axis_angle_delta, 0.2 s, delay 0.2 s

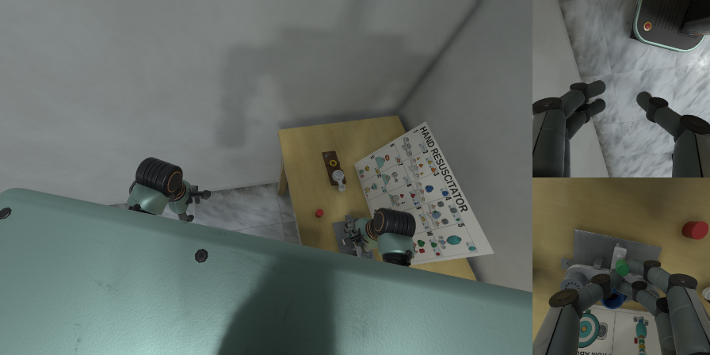R 304 -244 822, 3 6 -100, 82 57 6, 0, tips 0 -7 144, 12 14 147, -12 0 142. L 272 277 918, 0 0 -100, -99 -17 0, 34, tips 0 26 145, 12 -25 147, -12 -25 146. Base. Camera 111 13 1605, 41 8 -91, 20 -98 0

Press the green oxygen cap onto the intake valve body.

right position: -0.3 0.1 -1.9; rotation: 0.89 -0.45 0.00 4.2; thumb: 0.0 1.5 -0.8; index: 0.0 -2.0 -0.9; middle: 0.0 -0.6 -0.3
left position: 0.0 -0.1 0.0; rotation: 0.98 -0.21 -0.01 0.1; gripper: 3.4; thumb: 0.0 0.0 0.1; index: 0.0 0.0 0.0; middle: 0.0 0.0 0.0
base: 0.0 0.0 0.0
